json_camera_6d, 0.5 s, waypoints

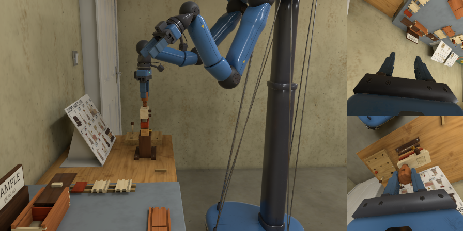R -141 -101 1523, -1 98 22, -20 22 -96, 33. L -86 -216 1077, -65 72 -26, 53 19 -83, 52. Base. Camera 540, 0 -97 -23
{"right": {"position": [-0.141, -0.101, 1.523], "rotation": [0.979, 0.050, -0.196, -0.202, 0.215, -0.955], "gripper": 0.033}, "left": {"position": [-0.086, -0.216, 1.077], "rotation": [0.546, 0.671, 0.502, 0.532, 0.186, -0.826], "gripper": 0.052}, "base": [0.000, 0.000, 0.000]}

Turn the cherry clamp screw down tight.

{"right": {"position": [-0.141, -0.100, 1.522], "rotation": [0.209, 0.212, -0.955, -0.978, 0.034, -0.207], "gripper": 0.020}, "left": {"position": [-0.087, -0.216, 1.077], "rotation": [0.546, 0.671, 0.502, 0.532, 0.186, -0.826], "gripper": 0.052}, "base": [0.000, 0.000, 0.000]}
